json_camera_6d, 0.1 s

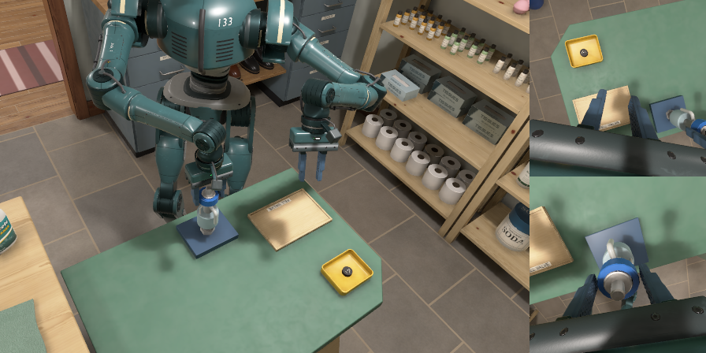R -148 52 1133, -11 69 72, -86 29 -41, 61. L 114 -2 1069, -4 91 41, -98 4 -18, 34. Base. Camera 1038, 11 -69 -72
{"right": {"position": [-0.148, 0.052, 1.133], "rotation": [0.494, 0.661, -0.565, -0.863, 0.294, -0.411], "gripper": 0.061}, "left": {"position": [0.114, -0.002, 1.069], "rotation": [0.180, 0.414, -0.893, -0.983, 0.037, -0.181], "gripper": 0.034}, "base": [0.000, 0.000, 0.000]}

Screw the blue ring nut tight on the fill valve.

{"right": {"position": [-0.148, 0.052, 1.133], "rotation": [0.495, 0.660, -0.565, -0.862, 0.295, -0.412], "gripper": 0.043}, "left": {"position": [0.114, -0.002, 1.069], "rotation": [0.180, 0.414, -0.893, -0.983, 0.037, -0.181], "gripper": 0.034}, "base": [0.000, 0.000, 0.000]}
